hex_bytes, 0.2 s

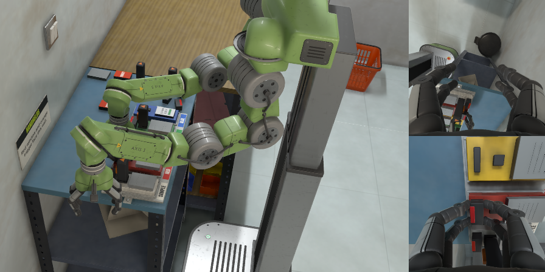R -173 1175 1183, 0 100 0, 99 0 -13, 17, tips 19 -16 145, 18 17 145, -18 17 146, -18 -16 145. L -194 1062 871, 0 100 0, -99 0 -13, 76, tips 18 46 146, 18 -46 147, -18 -46 147, -18 46 147. Base. Camera 1226, 6 67 74, 100 -9 0

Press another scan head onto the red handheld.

80880682B800800800F6180170E8718009698B88009688B48006A68B2800800800800800800642800800800800800800800800800800800800800800800
